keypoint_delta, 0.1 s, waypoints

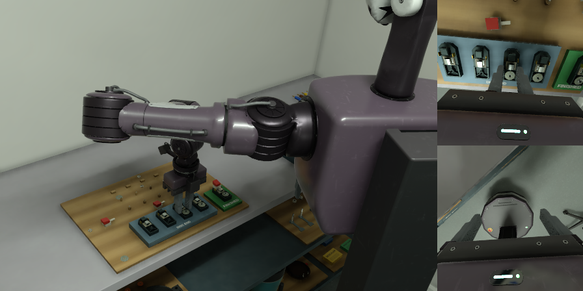R 366 846 1119, 0 100 0, 99 0 15, 110. L -26 839 1009, 0 100 0, 76 0 65, 23. Base. Camera 888, 4 53 85, 100 -8 0

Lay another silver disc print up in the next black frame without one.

R500500500500500499500500499 L496485495482500485518500515 B500500500
